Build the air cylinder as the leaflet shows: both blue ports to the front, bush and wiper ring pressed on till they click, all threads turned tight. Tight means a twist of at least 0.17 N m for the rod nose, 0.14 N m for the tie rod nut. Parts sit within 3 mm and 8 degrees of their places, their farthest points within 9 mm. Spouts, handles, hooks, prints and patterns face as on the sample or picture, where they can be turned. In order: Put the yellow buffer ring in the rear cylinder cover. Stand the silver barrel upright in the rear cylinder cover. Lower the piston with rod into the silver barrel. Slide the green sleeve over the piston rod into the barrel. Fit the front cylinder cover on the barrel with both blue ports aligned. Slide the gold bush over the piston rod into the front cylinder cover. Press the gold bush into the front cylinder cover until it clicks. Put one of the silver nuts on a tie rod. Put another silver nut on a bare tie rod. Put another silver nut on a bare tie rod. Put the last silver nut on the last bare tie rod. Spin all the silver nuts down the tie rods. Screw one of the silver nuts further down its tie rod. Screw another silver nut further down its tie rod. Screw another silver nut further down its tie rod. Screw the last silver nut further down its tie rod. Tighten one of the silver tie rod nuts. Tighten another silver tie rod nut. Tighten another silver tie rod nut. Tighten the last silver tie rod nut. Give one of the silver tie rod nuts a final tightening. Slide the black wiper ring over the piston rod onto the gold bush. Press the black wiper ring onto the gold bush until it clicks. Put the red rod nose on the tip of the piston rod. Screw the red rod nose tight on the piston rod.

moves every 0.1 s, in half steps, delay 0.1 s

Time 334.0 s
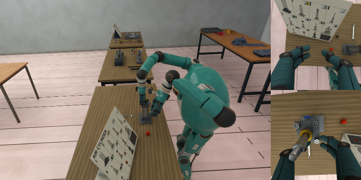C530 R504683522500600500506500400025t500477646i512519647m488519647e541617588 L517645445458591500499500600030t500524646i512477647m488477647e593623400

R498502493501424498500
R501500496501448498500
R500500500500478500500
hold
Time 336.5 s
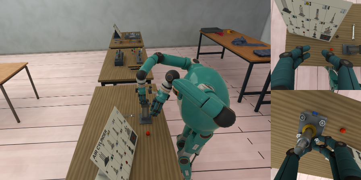C530 R503683522500600500532500405000t500492645i512513647m488496641e540619587 L517646445458591500499500600030t500524646i512477647m488477647e593623400

R503498499499536502500
R500500500500496500500
hold
hold
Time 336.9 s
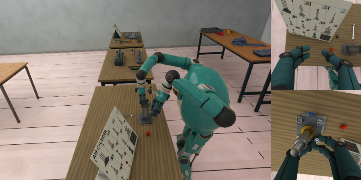C530 R503683522501600500524500403000t500493644i512513647m488496641e540618587 L517646445458591500499500600030t500524646i512477647m488477647e593623400

hold
hold
R502500501500512500500
R502500501500518500500
R502500501501514503500
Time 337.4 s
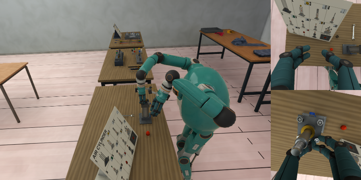C530 R503683523501600500521500402000t500493645i512513647m488496641e540618587 L517646445458591500499500600030t500524646i512477647m488477647e593623400

Rt500529481
R500500500500502500500
hold
hold
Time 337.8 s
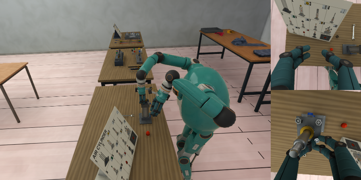C530 R503683523501600500516500401000t500492645i512513647m488496641e540618587 L517646445458591500499500600030t500524646i512477647m488477647e593623400

R500498500t500523487i500477489m500491495
Rt500508496i500492497m500497498
Rt500499500i500501500m500501500
Rt500498500i500501500m500502500
Rt500497500i500502500m500503500
R500496500t500497499i500503499m500504500
R500478500t500492500i500507499m500515503
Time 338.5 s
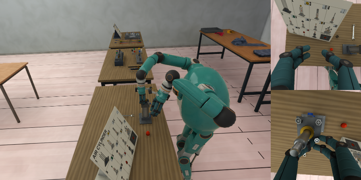C530 R503683523501600500516500401001t500489645i512516648m488498642e540618587 L517646445458591500499500600030t500524646i512477647m488477647e593623400

R498462499i500506499m500516504
R494464498500490500500t500494501i500502500m500514504
R492476498500480500500i500498500m500509503
R490486497500472500500i500497500
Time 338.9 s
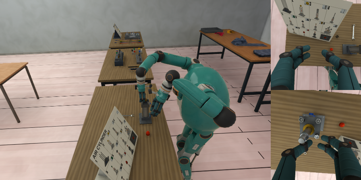C530 R503677522500600500519500402019t500482645i512522647m488513645e541615586 L517645445458591500499500600030t500524646i512477647m488477647e593623400

R492490499503466499500
R490492499503458499500
R486490498500450500500m500501500
R482488496500442500500
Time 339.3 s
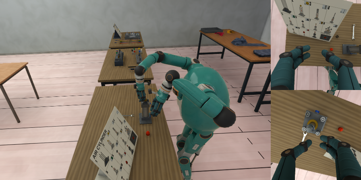C530 R501674522501600501543501410021t500481646i512519647m488518647e541616584 L517646445458591500499500600030t500524646i512477647m488477647e593623400

R480486496500440500500
R480488496501438498500
R482488496501438498500
R484488497502438501500
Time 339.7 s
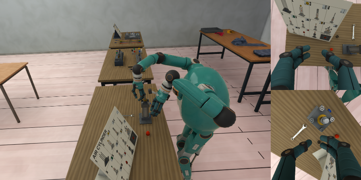C530 R496671521501600501582500442021t500481646i512519647m488518647e541618580 L517646445458591500499500600030t500524646i512477647m488477647e593623400

R484488499501438504500
R485488500499438504500
R485490500498440506500
R487492500500444506500
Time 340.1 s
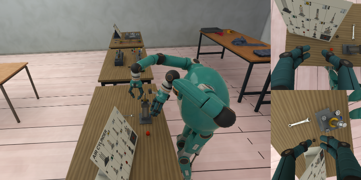C530 R493669521498600500598502479021t500481646i512519647m488518647e542618579 L517646445458591500499500600030t500524646i512477647m488477647e593623400

R489494501501448504500
R492494499501456504500
R494494500501462504500
R493494502501468504500
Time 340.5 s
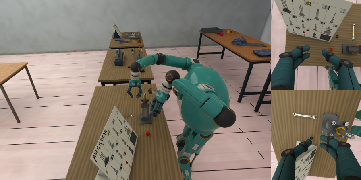C530 R491668521494600498598506518021t500481646i512519647m488518647e541618580 L517646445458591500499500600030t500524646i512477647m488477647e593623400

R492494506499474504500
R494496506499478504500
R498498506501480504500
R500498506501480503500
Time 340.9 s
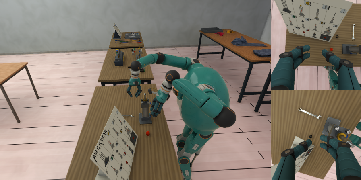C530 R489666522491600496591510540021t500481646i512519647m488518647e541618582 L517646445458591500499500600030t500524646i512477647m488477647e593623400

R499498508501478503500
R499500510501472504500
R500500513502464507500
R503500518504454508500
